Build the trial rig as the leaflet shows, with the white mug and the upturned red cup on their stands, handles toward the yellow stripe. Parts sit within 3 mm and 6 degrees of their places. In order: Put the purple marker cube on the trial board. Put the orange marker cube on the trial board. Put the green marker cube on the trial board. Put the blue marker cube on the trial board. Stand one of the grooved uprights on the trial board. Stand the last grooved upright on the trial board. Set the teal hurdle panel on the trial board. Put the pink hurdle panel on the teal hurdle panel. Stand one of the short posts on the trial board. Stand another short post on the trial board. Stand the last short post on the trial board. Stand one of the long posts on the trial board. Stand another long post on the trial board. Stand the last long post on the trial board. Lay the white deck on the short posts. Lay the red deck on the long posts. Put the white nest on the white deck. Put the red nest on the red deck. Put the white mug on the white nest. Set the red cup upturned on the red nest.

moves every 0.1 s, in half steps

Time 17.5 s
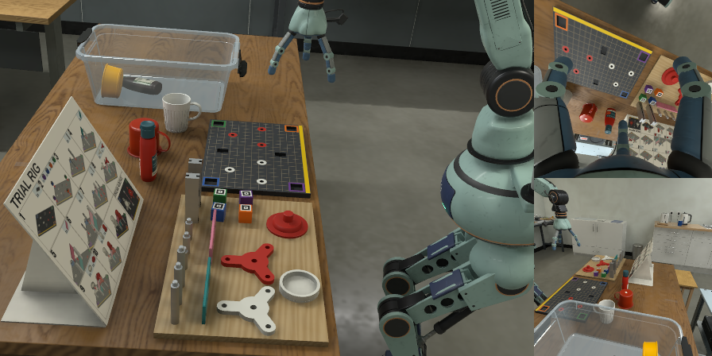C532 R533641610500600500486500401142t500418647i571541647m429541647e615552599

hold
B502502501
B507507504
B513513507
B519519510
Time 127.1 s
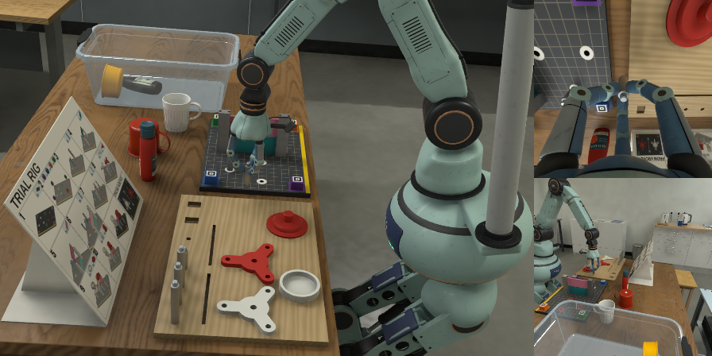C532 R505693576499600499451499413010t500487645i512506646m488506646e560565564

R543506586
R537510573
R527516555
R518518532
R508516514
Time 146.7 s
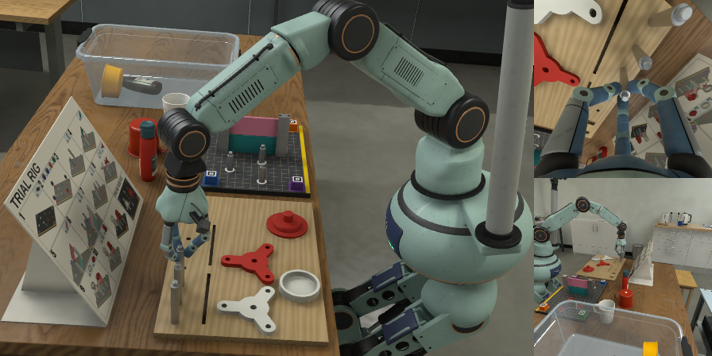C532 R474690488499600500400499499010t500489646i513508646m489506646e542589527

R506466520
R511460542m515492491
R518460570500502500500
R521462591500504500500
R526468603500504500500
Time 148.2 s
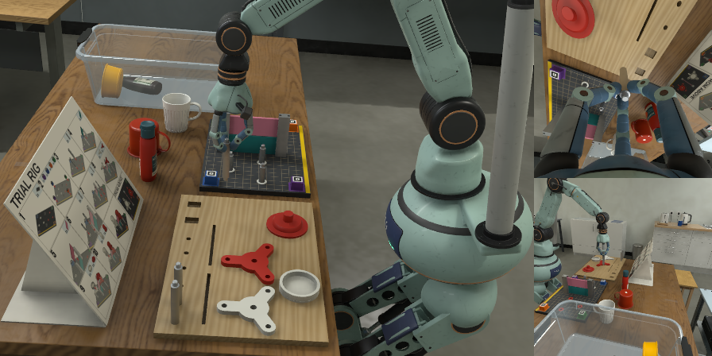C532 R492668560499600499401499511010t500489646i513508646m489506646e567561559

R526478603501504498500
R526478606501506498500
R526478606503506499500
R525478607503506499500
R525478607501506498500
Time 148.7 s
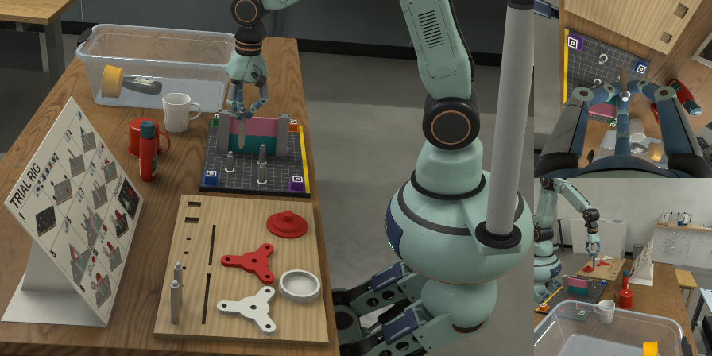C532 R500662588499600499401499516010t500489646i513508646m489506646e572558566

R525478605500506500500
R525478605502506501500
R526478606503506499500i484490490m515493491
R526480606501506498500
R525494605501506498500
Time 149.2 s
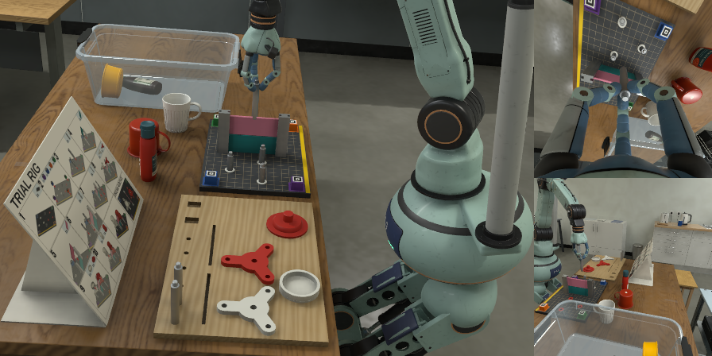C532 R507656617499600499402499521010t500489646i514508646m489506646e573559573

R524514602503504499500
R522544589503504499500
R518572570503504499500
R512592550
R509600531500502500500
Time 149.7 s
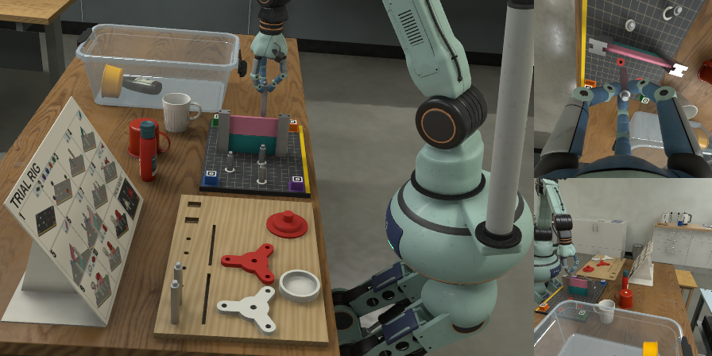C532 R512670638500600499403500524010t500489646i514508646m489506646e566566586

R503584514
R502564504
R501544498
R500526500
R500512500502500501500
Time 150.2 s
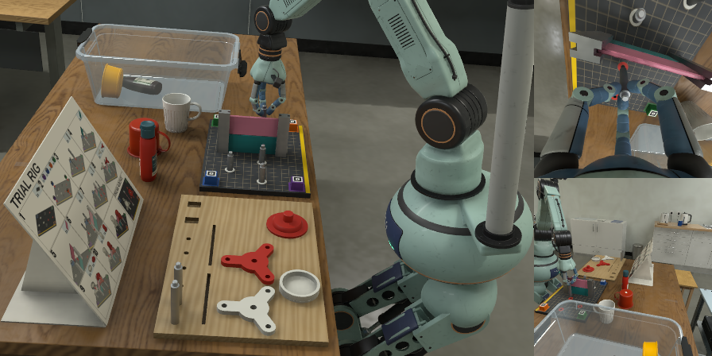C532 R513686640500600499403500525010t500489646i514508646m489506646e561571592

R500506500
hold
hold
R500500500
hold
R500502500
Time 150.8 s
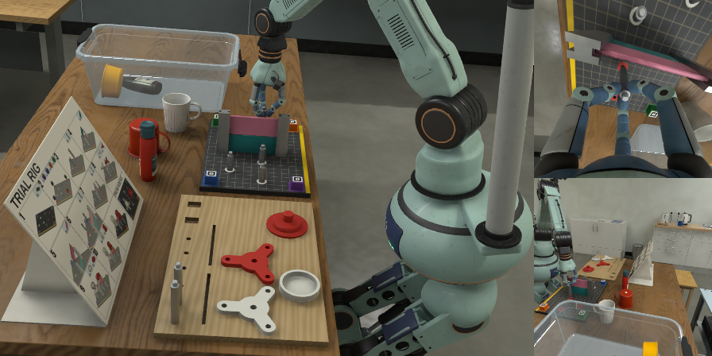C532 R513687640499600500403499525010t500489646i514508646m489506646e561571592

R500508500
R500512500
R500512500
R500510500
R503510499
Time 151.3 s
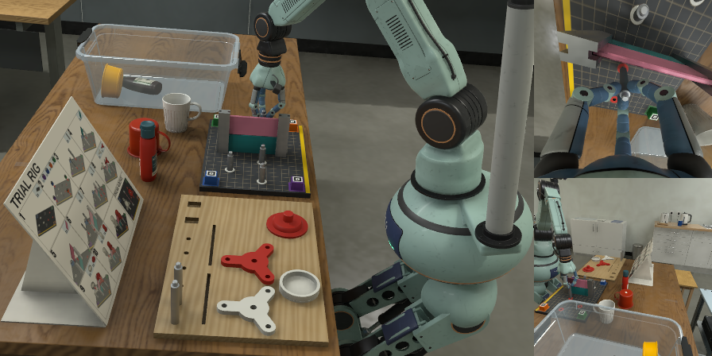C532 R513690641499600500403499525010t500489646i514508646m489506646e560573593

R503512499
R503510499501500503500
R502508501
hold
R502502501499500502500
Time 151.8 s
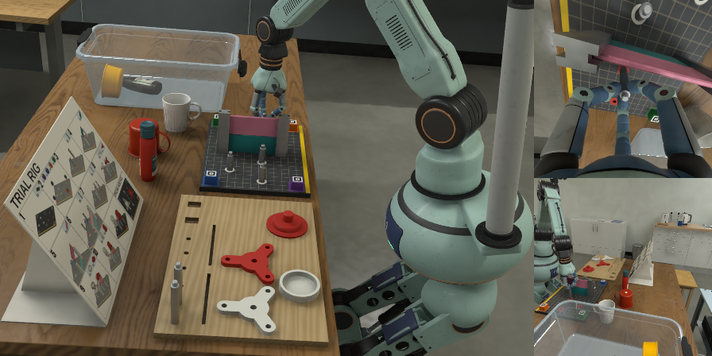C532 R513692641498600500403498525010t500489646i514508646m489506646e560573593

hold
R500500500
Rt501509496i487492493m511495494
Rt500503499i496497498m504498498
Rt500499500i501501500m499501500
R500502500t500497500i503502500m497502500
Rt500495500i504502500m496502500
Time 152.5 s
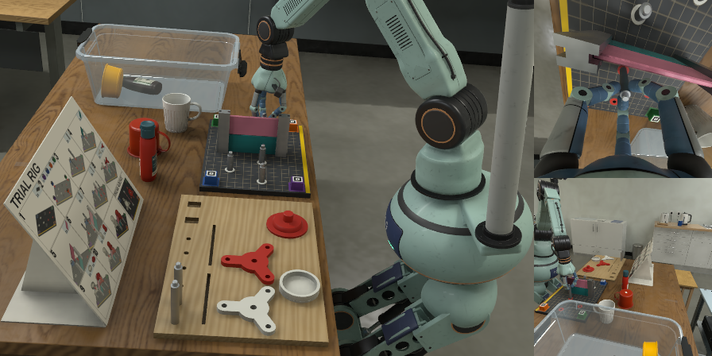C532 R513692641497600499403498525015t500487646i516509646m487507646e560573593

Rt500489500i507504500m492505500
Rt500491500i505503500
Ri502501500
hold
hold
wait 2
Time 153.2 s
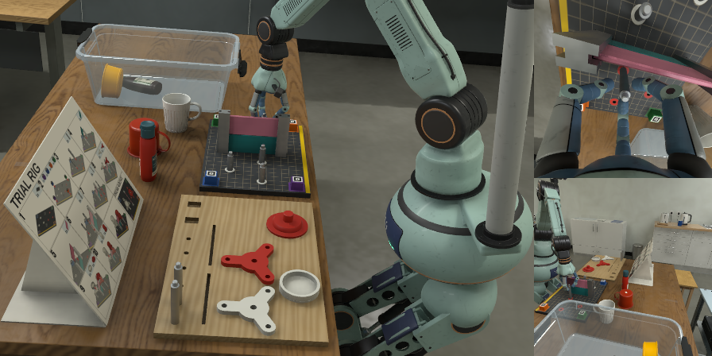C532 R513692641497600499403498525030t500477646i520511646m480512646e560573593

R500496500
R500478500
R499458497
R496434483
R490422463
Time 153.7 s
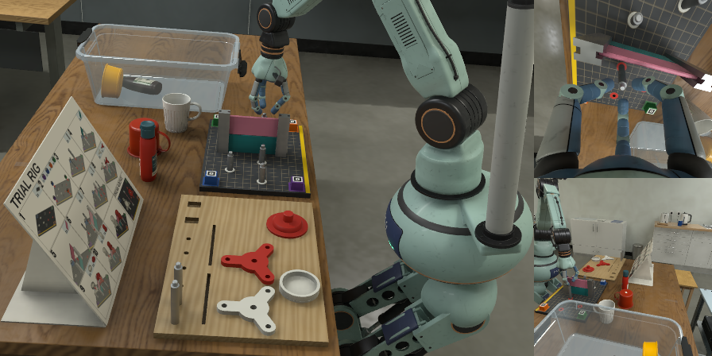C532 R513681638497600500403497525030t500477646i520511646m480512646e563569590

R483434433
R480460407500498500500
R476482394499494497500
R475494393499494497500
R473500392498494499500
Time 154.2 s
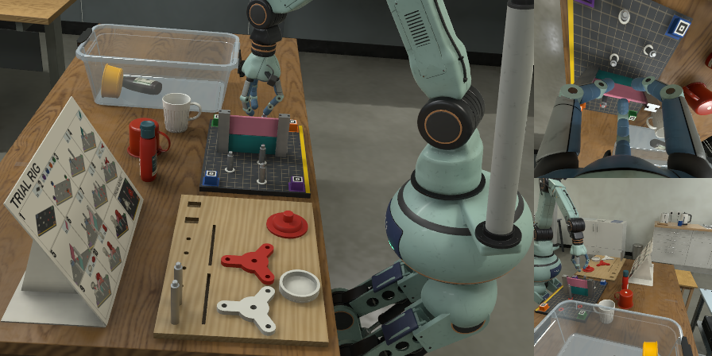C532 R507673612498600500402498522030t500477646i520511646m480512646e568562576

R474502390497494501500
R474502390497494501500
R474504390500494500500
R475504393500494500500
R475504393497494501500
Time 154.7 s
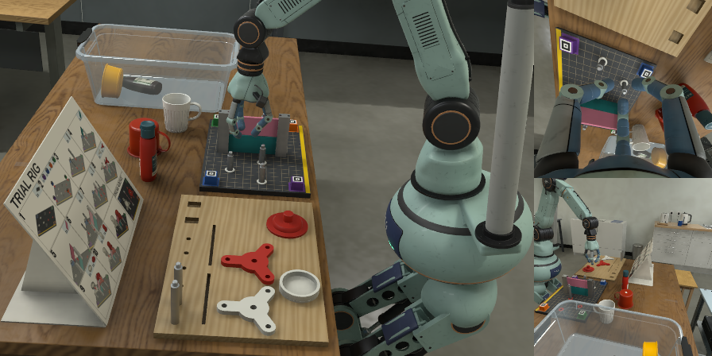C532 R500674583498600501401498516030t500477646i520511646m480512646e568560566

R475504393497496501500
R474504390498494499500
R474502390498494499500
R474502390497494501500
R474504390497494501500
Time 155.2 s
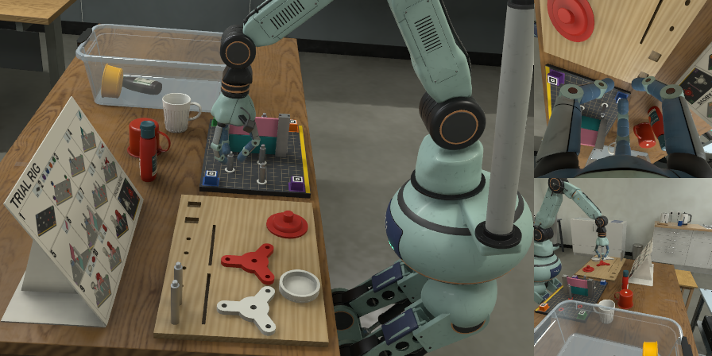C532 R493675553498600500401498511030t500477646i520511646m480512646e565562558

R475504393498494499500
R475504393500494500500
R474504390499494502500
R475504393497496501500
R475504393498494499500
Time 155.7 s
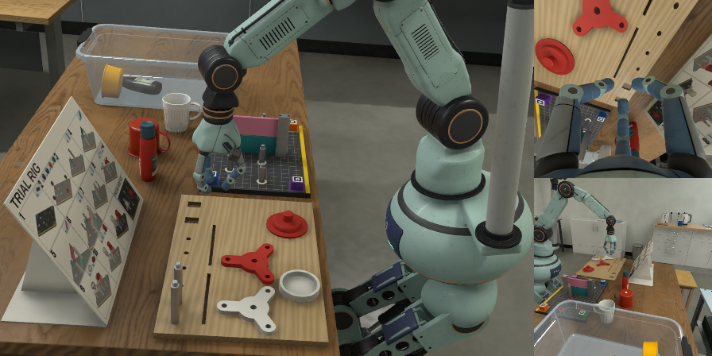C532 R486676523499600500400499506030t500477646i520511646m480512646e557567548

R473504392498494499500
R475504393497494501500
R475504393499494502500
R476506391499494502500
R475510393
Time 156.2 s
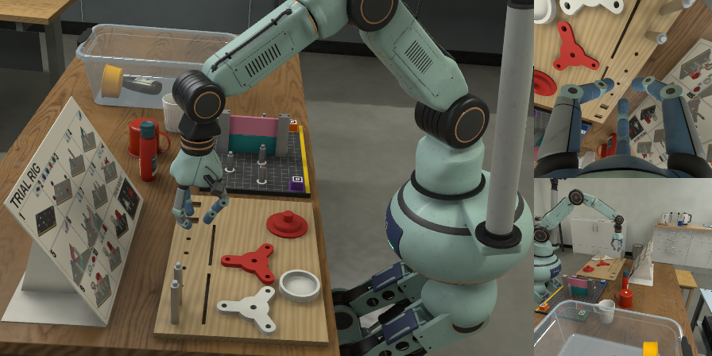C532 R479677494499600500400499501030t500477646i520511646m480512646e549578534

R476512398498496499500
R480514415
R485518437
R491518461
R494514482499500502500
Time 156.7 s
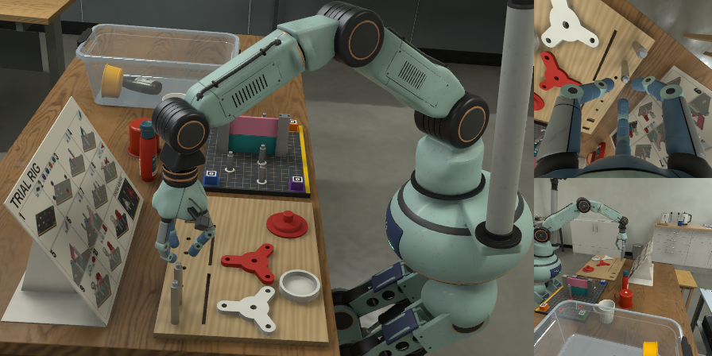C532 R474681476500600500400500499030t500477646i520511646m480512646e543591522

R497510493
R499508497
hold
hold
hold
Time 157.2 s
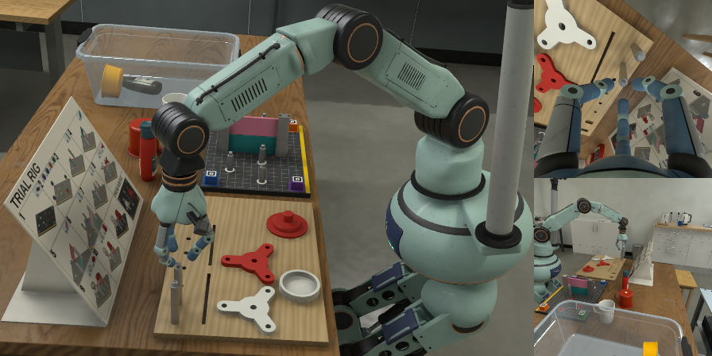C532 R474682475499600499400499499030t500477646i520511646m480512646e542592521

R502516501
R502532501
R500538500
R500532500
R500522500499500502500
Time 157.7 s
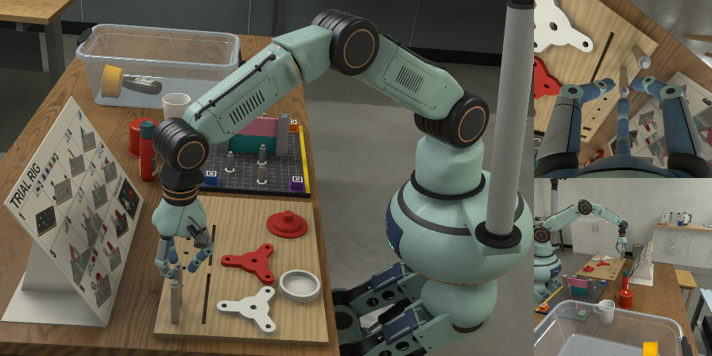C532 R474690475499600499400499499030t500477646i520511646m480512646e541594521

R500514500
R500508500
hold
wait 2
Rt500504500i496498500m503498500
hold
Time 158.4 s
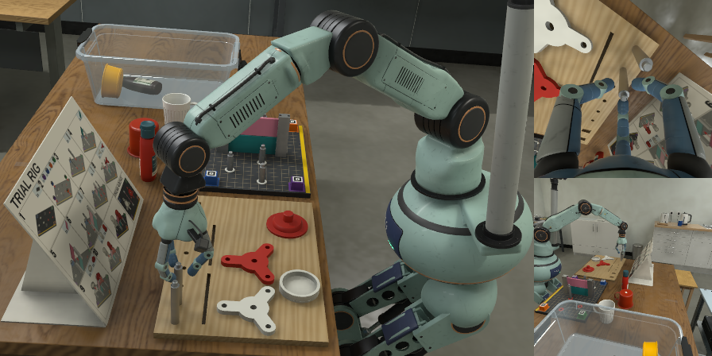C532 R474691475498600499400498499029t500477646i520511646m480512646e541595521

Rt500504500i496498500m503498500
Rt500504500i496498500m503498500
Rt500504500i496498500m503498500
Rt500504500i496498500m503498500
Rt500504500i496498500m504498500
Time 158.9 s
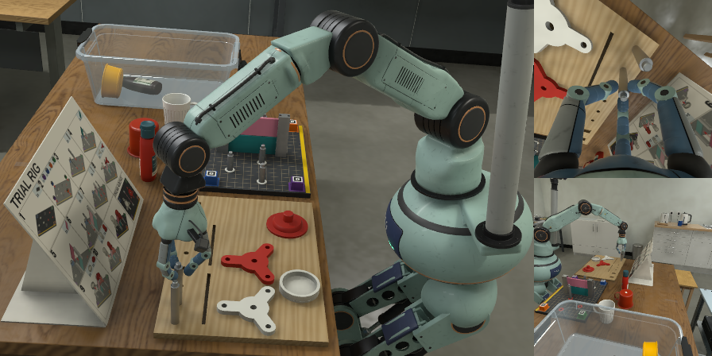C532 R474691475498600499400498499017t500484646i514508647m485509646e541595521

Rt500504500i496498500m504498500
Rt500504500i496497500m504498500
Rt500502499i496498498m503498498
Rt500506497i490494494m509495495
Rt500511494i485491490m515491491
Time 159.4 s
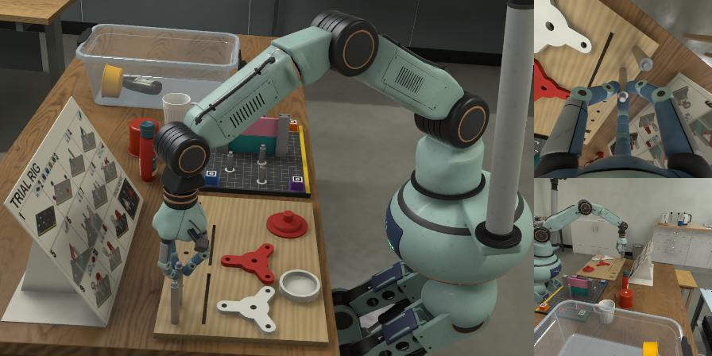C532 R474691475499600499400499499011t500487646i511506646m487508646e541595521

R500494500t500512493i484491489m516491490
R500482500i485492491m515491491
R501470510i485492491
R503462530
R505460557
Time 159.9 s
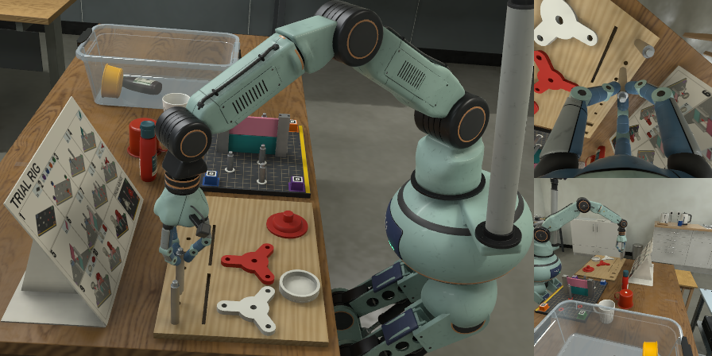C532 R475685479498600499400498499010t500487646i510506646m487507646e543591523

R507464584
R509468600
R510474605
R510478605
R509480607501500498500
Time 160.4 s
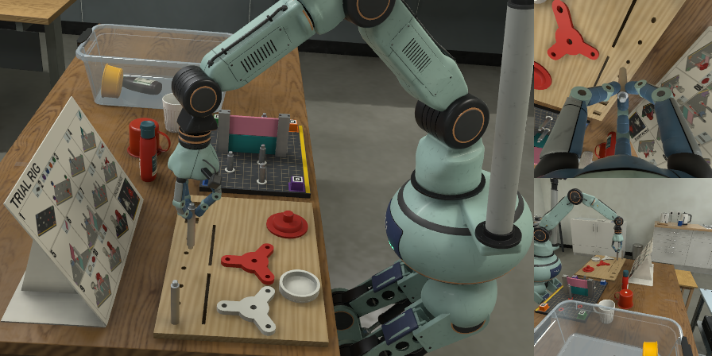C532 R477677507498600499400498499010t500487646i510506646m487507646e548577538

R509480607
R510480605
R510478605
R509478607
R510480605
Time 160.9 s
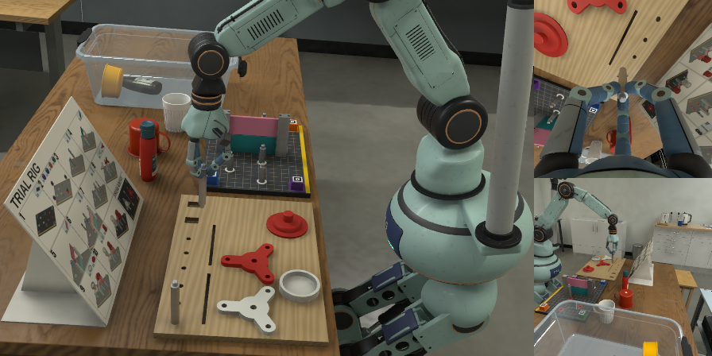C532 R480672536499600498400499499010t500487646i510506646m487507646e555569550

R510480605
R509480607
R509480607
R509480607
R510480610
